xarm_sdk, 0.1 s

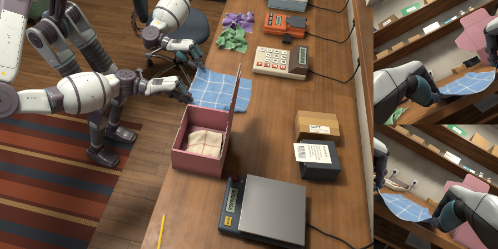R 600 -140 793, 67 23 -70, 69 14 71, 0, tips 21 46 154, 25 65 155, 9 56 79. L 564 69 795, 72 0 -69, -69 -13 -72, 0, tips 21 -47 154, 25 -64 155, 9 -55 79. Base. Camera 1005 -1024 1743, -28 60 -75, 91 42 0
right.set_servo_cartesian([600.3, -139.9, 792.9, 134.8, -4.0, 105.0])
right.set_gripper_position(0)
right.move_thumb(21.1, 46.3, 153.6)
right.move_index(25.3, 65.0, 155.1)
right.move_middle(8.7, 55.8, 78.6)
left.set_servo_cartesian([564.2, 68.8, 795.1, -134.0, -5.4, -85.1])
left.set_gripper_position(0)
left.move_thumb(21.0, -46.6, 154.2)
left.move_index(25.2, -64.0, 154.9)
left.move_middle(8.6, -54.8, 79.4)
base.move(0.0, 0.0, 0.0)

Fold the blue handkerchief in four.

right.set_servo_cartesian([598.1, -133.3, 820.7, 135.8, -3.8, 104.5])
right.move_thumb(23.0, 64.8, 146.8)
right.move_index(28.1, 47.4, 148.2)
right.move_middle(8.8, 56.1, 78.7)
left.set_servo_cartesian([569.9, 74.4, 822.8, -134.9, -5.8, -86.5])
left.move_thumb(22.9, -67.1, 147.3)
left.move_index(28.2, -44.5, 147.4)
left.move_middle(8.6, -55.5, 78.7)
base.move(0.0, -0.1, 0.0)
